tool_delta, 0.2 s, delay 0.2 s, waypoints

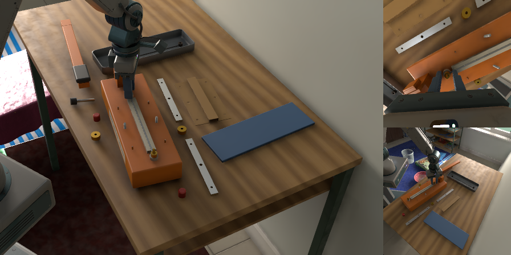R -130 827 1040, 1 100 -1, -6 -1 -100, 27. Base. Camera 909, 3 68 74, 100 -4 0

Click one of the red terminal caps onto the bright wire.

R499501464500500500504 B500500500
